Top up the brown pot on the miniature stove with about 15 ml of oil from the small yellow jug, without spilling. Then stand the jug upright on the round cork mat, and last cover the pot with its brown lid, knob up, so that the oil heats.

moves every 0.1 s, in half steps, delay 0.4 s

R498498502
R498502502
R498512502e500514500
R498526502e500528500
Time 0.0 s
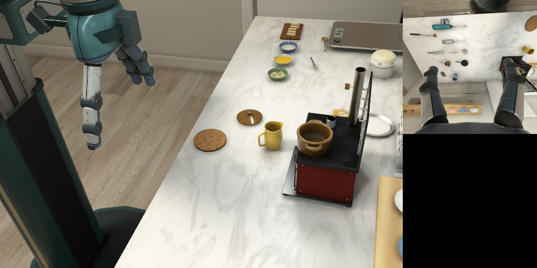C539 R470571353500600500533500594106t500437622i510562623m490562623e439483390

R498536502e500538500
R498546502e502542498
R498548502e502544498
R498546502e502542498
R498538502e500540500
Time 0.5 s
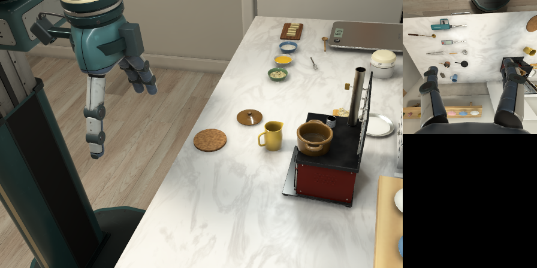C539 R470575353500600500533500594106t500437622i510562623m490562623e439486390

R498538502e500540500
R498536502e500540500
R498536502e500540500
R498540502e500540500
R498540502e500540500
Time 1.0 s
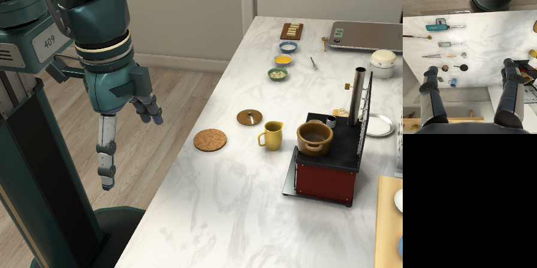C539 R470588353500600500533500594106t500437622i510562623m490562623e439497389

R498538502e500540500
R498538502e500540500
R498538502e500540500
R500534502e498538502
R500524502e496536506
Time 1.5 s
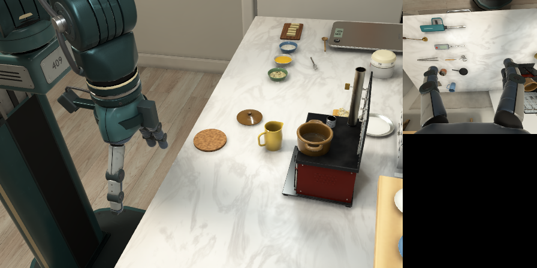C539 R470600353500600500533500594106t500437622i510562623m490562623e439511389

R498512502e496522504
hold
hold
hold
hold
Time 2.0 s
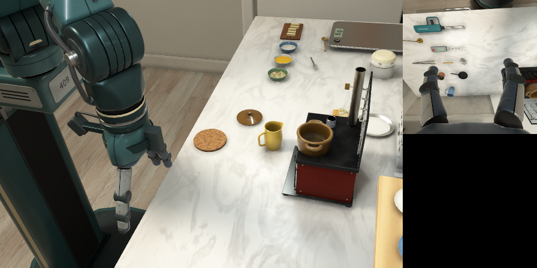C539 R470608353500600500533500594106t500437622i510562623m490562623e439519390

R506502510500498500500t500505500i500495500m500495500
R514504522500494500500t500512500i500488500m500488500
R526508542500490500500t500511500i500489500m500489500
R540512562500486500500t500510499i500490499m500490499
R552514576500482500500t500507499i500490499m500490499
R558516584500478498500t500506500i500489500m500489500
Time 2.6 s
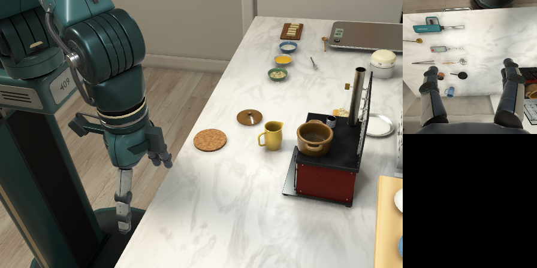C539 R470608353500600500533500595106t500438623i510561623m490561623e439520390

R560518588500478498500t500505500i500495500m500495500
R560518588500480500500t500506500i500496500m500496500
R560518586500480500500t500499500i500496500m500496500
R560518586500478500500t500512500i500486499m500486499
R560518586500478498500t500503500i500499500m500499500
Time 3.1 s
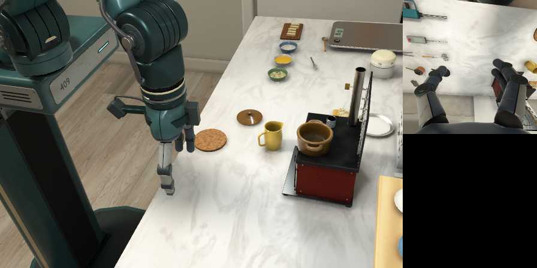C539 R482612371500600500518500598075t500453622i510543623m490543623e446519398

R560518586502478498500t500508500i500496500m500496500
R560518586502478500500t500498499i500506500m500506500
R560518586500480500500t500498500
R558520586500480498500i500504500m500504500
R558522584500478498500
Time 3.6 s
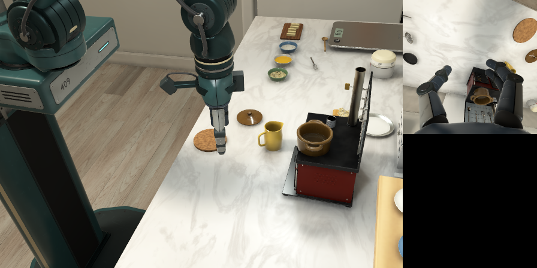C539 R499618395500600499498501600056t500462623i510533623m490533623e459521409

R556532580500476498500
R550544572502478498500
R538558556502480500500
R526566538500482500500
R514558520500488498500
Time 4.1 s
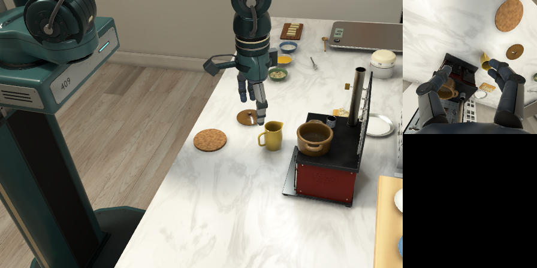C539 R516623419500600500477500597063t500460622i510538623m490538623e473528423

R504546508500492498500
R498528502
R496514500500498498500
R496506498
hold
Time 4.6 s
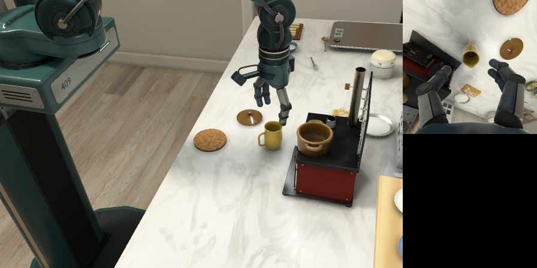C539 R526639433499600500461500592064t500460622i510538623m490538623e486541432

hold
hold
hold
hold
R496496498
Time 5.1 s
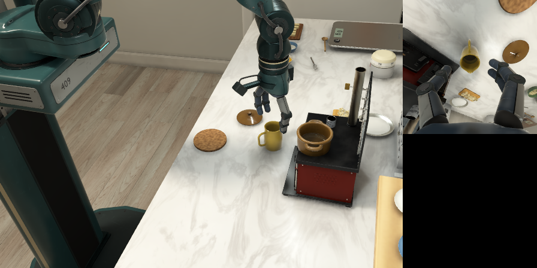C539 R526644434500600500458500591064t500460622i510538623m490538623e487544432

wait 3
R498506500t500505500i500495500m500495500
R498514500
R498524500
R498534500t500503500i500497500m500497500
R498538498i500499500m500499500
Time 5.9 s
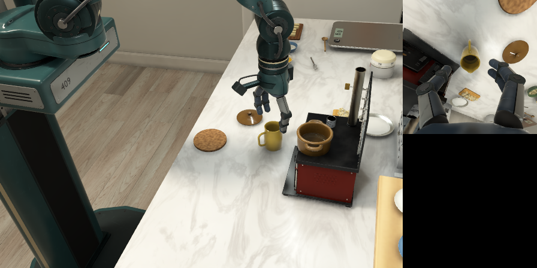C539 R526644434500600500458500591063t500460622i510538623m490538623e487543432

R498534498t500504499i500496500m500496500
R498524500t500503500
R498512500t500505500i500495500m500495500
R498504498t500505500i500495500m500495500
Rt500505500i500495500m500495500
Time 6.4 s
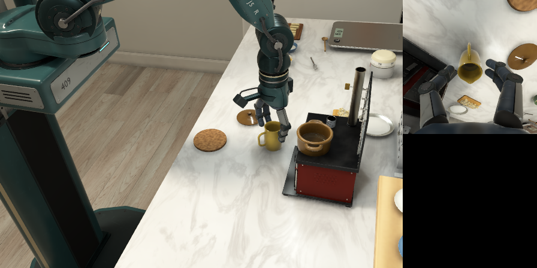C539 R526652434500600500458500591053t500466622i510533623m490533623e490549432

Rt500505500i500495500m500495500
Rt500505500i500495500m500495500
Rt500505500i500495500m500495500
Rt500502500i500499500m500499500
Rt500507498i500495499m500495499
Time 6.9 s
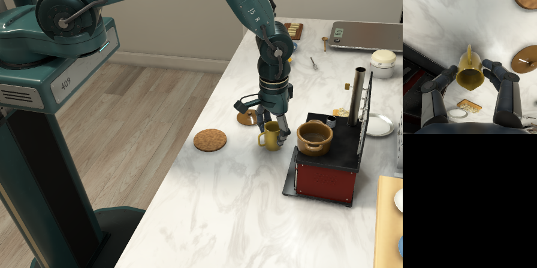C539 R526655434500600500458500591039t500473622i510526623m490526623e491552432

Rt500512496i500491497m500491497
R498498500t500515495i500489497m500489497
R498492500
R498484500i500489497m500489497
R496470500
R496458498
R498456498
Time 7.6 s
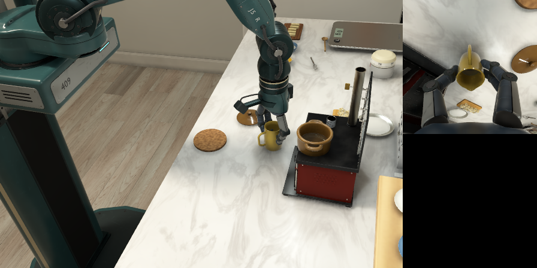C539 R526655434500600500458500591033t500476622i510523623m490524623e491552432

R498458498
R498470500
R498482500
hold
R498496498
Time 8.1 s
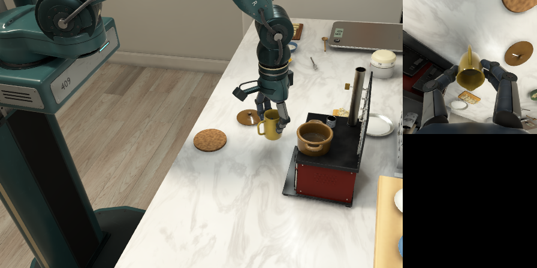C539 R526645434500600500458501591033t500476622i510523623m490524623e488544432

hold
hold
R496490500502498500500
R498480500502494500500
R498462498500490500500
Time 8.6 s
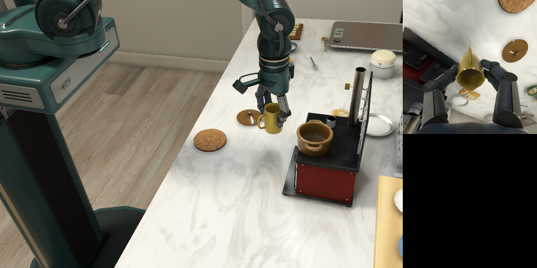C539 R526642434500600500458500591033t500476622i510523623m490524623e487543432

R498448496500484500500
R500436488500478500500
R504432476500474500500
R508438462500472500500
R512448450500470500500
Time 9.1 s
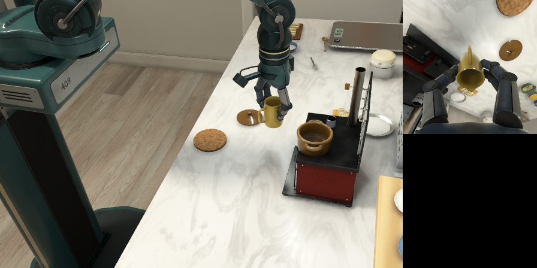C539 R526637434500600500453500588033t500476622i510523623m490524623e485540432

R518460438500468500500
R520470428500466500500
R520478424496466500500
R520480426490466502500
R516486438484470504500
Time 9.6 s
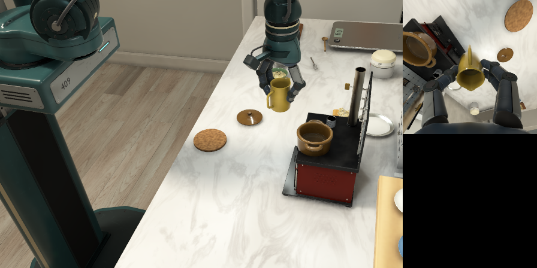C539 R529621424500600500431500573033t500476622i510523623m490524623e480533427

R512492454478476506500
R510496470472480506500
R506500478468484508500
R504500482468484510500
R504500482468486510500
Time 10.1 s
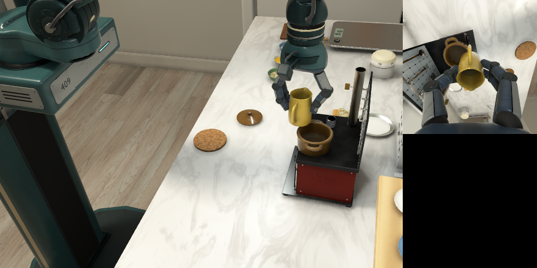C539 R535616405498600491413503548033t500476622i510523623m490524623e482538419

R504502482468486510500
R504502482468486510500
R504500482470486512500
R504500482470486512500
R502502484472488512500
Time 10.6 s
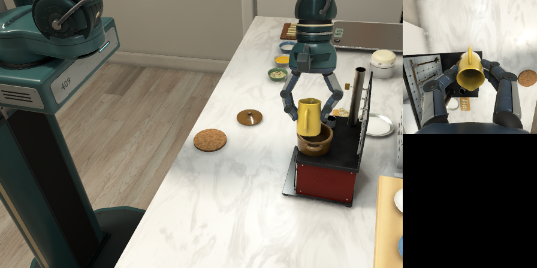C539 R537616399493592462406506533033t500476622i510523623m490524623e486543424

R502502486476492512500
R500500488482494508500
R500500492486494506500
R498500496492496504500
R498498496496498502500
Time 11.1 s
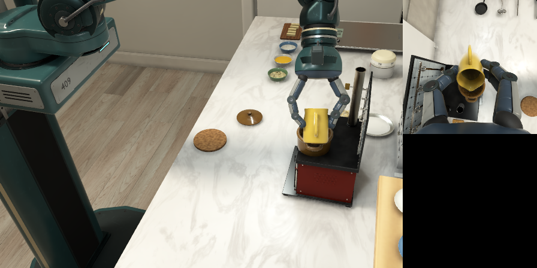C539 R539616394490577438402503519033t500476622i510523623m490524623e491549430

R496498496
hold
hold
hold
hold
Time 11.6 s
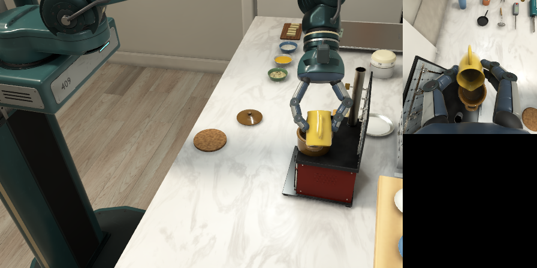C539 R540616392489571430401500515033t500476622i510523623m490524623e493553432

hold
hold
hold
hold
R496500500496500500500
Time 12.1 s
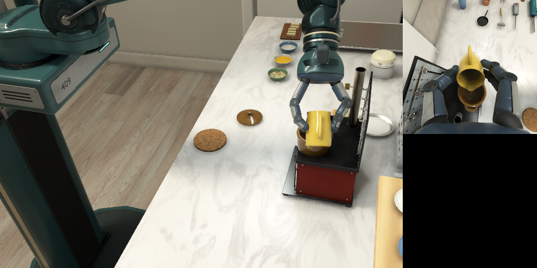C539 R540617392489571430401500516033t500476622i510523623m490524623e493553432

R496504502492500502500
R498510504484500502500
R498514504476500504500
R496514506474500504500
R496514504476500504500
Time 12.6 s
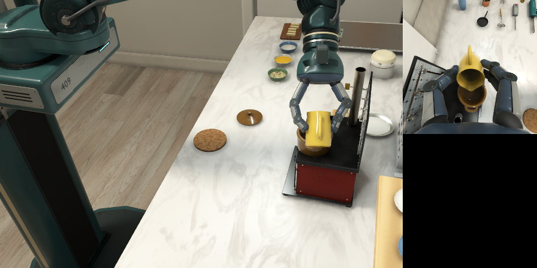C539 R540617392489569429401500516033t500476622i510523623m490524623e493554432

R496508502480500504500
R496504502484500502500
R496502500486500502500
R496502500484500502500
R496502502484500502500
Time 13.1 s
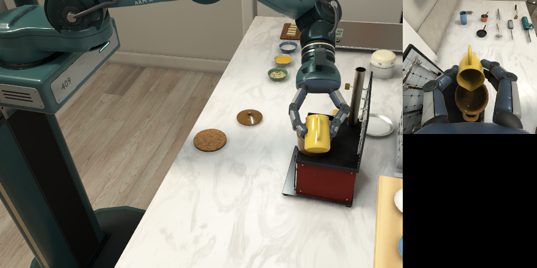C539 R540621393486552416401500516033t500476622i510523623m490524623e496563438

R496502502486500502500
R496500502484500504500
R496498500482500504500
R498496500482500502500
R498496502484498502500
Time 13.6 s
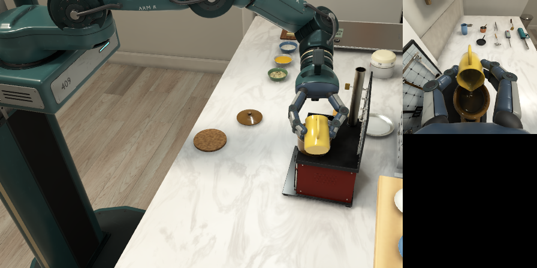C539 R540621394485539409401500516033t500476622i510523623m490524623e497571442

R496498502490498502500
R494498498494500500500
R494496498
hold
hold
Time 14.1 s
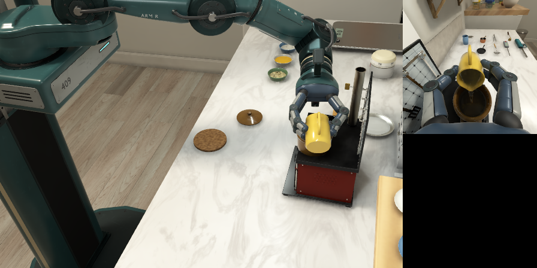C539 R540621394485525404401500516033t500476622i510523623m490524623e496582445

hold
hold
hold
hold
hold
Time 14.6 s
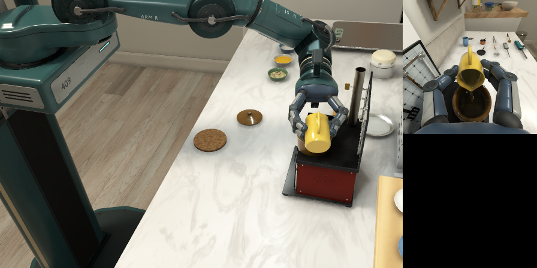C539 R540621394485523404401500516033t500476622i510523623m490524623e496583445

hold
hold
hold
hold
hold
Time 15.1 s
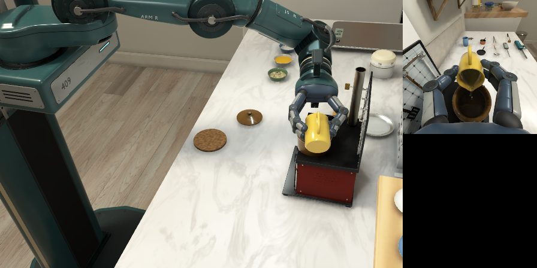C539 R540621394485523404401500516033t500476622i510523623m490524623e496583445

hold
hold
hold
hold
hold
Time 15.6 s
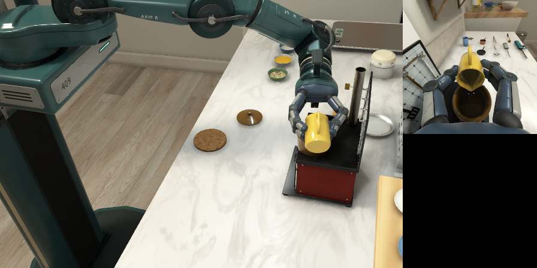C539 R540621394485523404401500516033t500476622i510523623m490524623e496583445

hold
hold
hold
hold
hold
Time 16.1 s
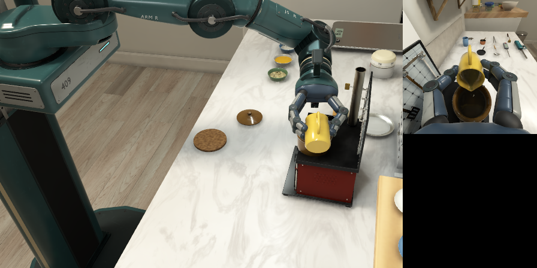C539 R540621394485523404401500516033t500476622i510523623m490524623e496583445

hold
hold
hold
hold
hold
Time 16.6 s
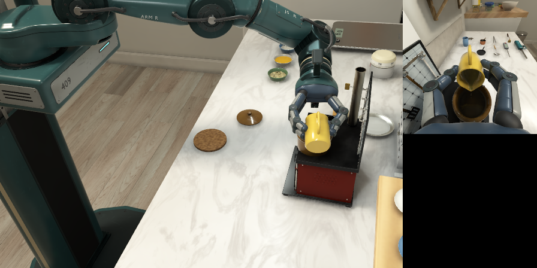C539 R540621394485523404401500516033t500476622i510523623m490524623e496583445

hold
hold
hold
hold
hold
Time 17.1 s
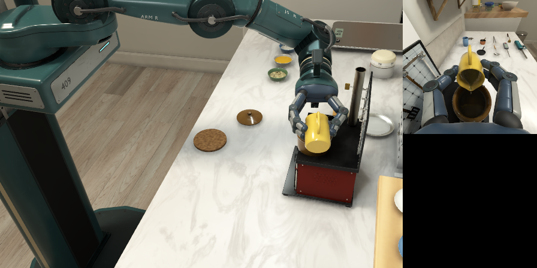C539 R540621394485523404401500516033t500476622i510523623m490524623e496583445

hold
hold
hold
hold
hold
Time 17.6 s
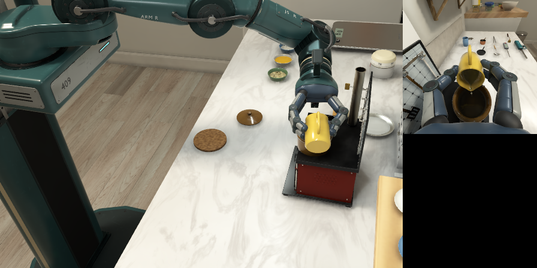C539 R540621394485523404401500516033t500476622i510523623m490524623e496583445

hold
hold
hold
hold
R492498498504500500500
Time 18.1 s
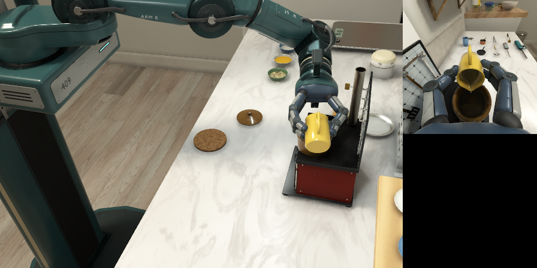C539 R540621394485523404401500516033t500476622i510523623m490524623e496583445

R492498498508500500500
R496496496514500498500
R496496496522500496500
R496494496528500494500
R494492494534500494500
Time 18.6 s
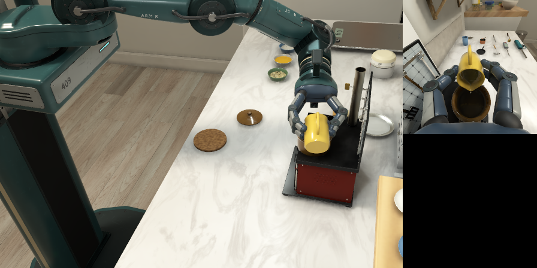C539 R540621394485526405401499516033t500476622i510523623m490524623e496580445

R494486494536500492500
R496482494536500492500
R494480494538502494500
R494480494538502492500
R492482496534504488500
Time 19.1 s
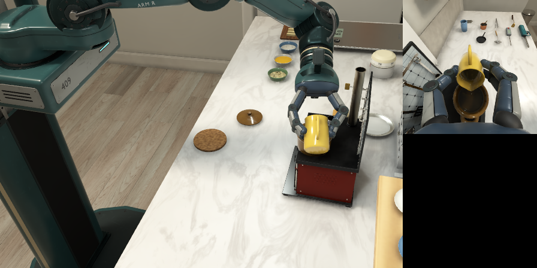C539 R539621393486548413401499515033t500476622i510523623m490524623e496567440

R488486502532508486500e478464466
R484490508532512486500
R482494510530516484500
R484496512528518484500
R482496512528520484500
